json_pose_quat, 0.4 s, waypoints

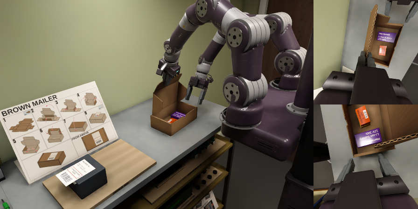R 486 -110 93, -2 43 -90, 100 5 0, 73. L 527 59 241, 39 -21 -90, -92 -9 -38, 8. Base. Camera -253 846 682, 66 -60 -46, -69 -73 -3
{"right": {"position": [0.486, -0.110, 0.093], "rotation": [0.160, -0.672, -0.707, -0.150], "gripper": 0.073}, "left": {"position": [0.527, 0.059, 0.241], "rotation": [0.062, -0.706, 0.670, -0.219], "gripper": 0.008}, "base": [0.000, 0.000, 0.000]}

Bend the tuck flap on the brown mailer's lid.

{"right": {"position": [0.485, -0.110, 0.093]}, "left": {"position": [0.522, 0.061, 0.238], "rotation": [0.052, -0.710, 0.668, -0.215], "gripper": 0.009}}
